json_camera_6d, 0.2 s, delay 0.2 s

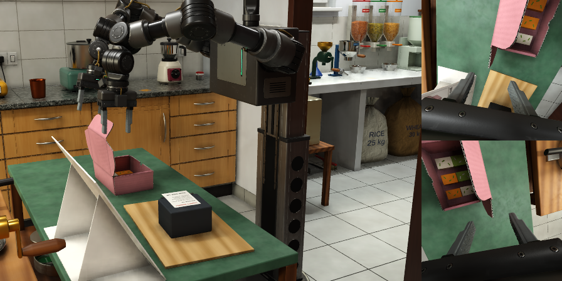R -431 -113 1843, -16 99 3, -84 -12 -53, 65. L -293 -35 1603, -7 97 22, 88 -5 48, 65. Base. Camera 618, 0 -97 -26
{"right": {"position": [-0.431, -0.113, 1.843], "rotation": [0.515, 0.109, -0.850, -0.842, -0.120, -0.526], "gripper": 0.065}, "left": {"position": [-0.293, -0.035, 1.603], "rotation": [-0.480, -0.226, 0.848, 0.875, -0.051, 0.481], "gripper": 0.065}, "base": [0.000, 0.000, 0.000]}

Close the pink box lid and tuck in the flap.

{"right": {"position": [-0.439, -0.072, 1.860], "rotation": [0.475, 0.227, -0.850, -0.878, 0.050, -0.477], "gripper": 0.065}, "left": {"position": [-0.302, -0.008, 1.618], "rotation": [-0.479, -0.228, 0.848, 0.875, -0.049, 0.482], "gripper": 0.065}, "base": [0.000, 0.000, 0.000]}
